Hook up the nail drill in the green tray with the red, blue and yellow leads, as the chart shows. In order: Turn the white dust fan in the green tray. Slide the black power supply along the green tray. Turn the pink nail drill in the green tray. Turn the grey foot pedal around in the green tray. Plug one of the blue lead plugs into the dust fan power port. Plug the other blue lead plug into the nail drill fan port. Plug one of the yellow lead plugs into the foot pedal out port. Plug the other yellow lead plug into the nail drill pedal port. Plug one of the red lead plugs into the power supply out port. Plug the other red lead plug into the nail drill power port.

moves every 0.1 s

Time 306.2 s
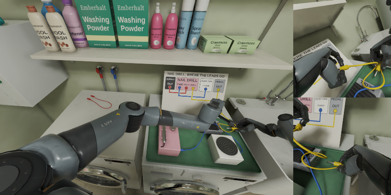C542 R638651346446584505515504599000t522540624i525564623m506544575r487541567e615588249 L606625359540588524448544426002t517468608i525444609m506455563r486457556e486579314

R480503502e504504486 L500498500
R487501501
hold
hold
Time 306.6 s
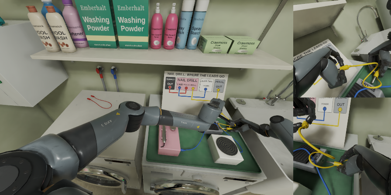C542 R633652347446584505516504599000t522540624i525564623m506544575r487541567e616589245 L606625359540588524448544426002t517468608i525444609m506455563r486457556e486579314

hold
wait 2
R500499500
R500499500
hold
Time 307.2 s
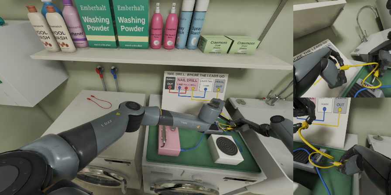C542 R633652347446584505516504599000t522540624i525564623m506544575r487541567e615589245 L606625359540588524448543426002t517468608i525444609m506455563r486457556e485579314

hold
hold
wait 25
R499499499499501500500 L501510503
R497499498498503500500 L502520507
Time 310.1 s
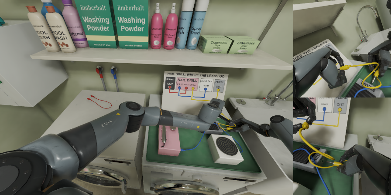C542 R633652347446584505516505599000t522540624i525564623m506544575r487541567e616589244 L606626360540588524448543426002t517468608i525444609m506455563r486457556e486580313

R496500498 L503526509
R496500499 L502526509499499500500
R496500500 L501524506e513506488
R496500501 L500521503e510502491
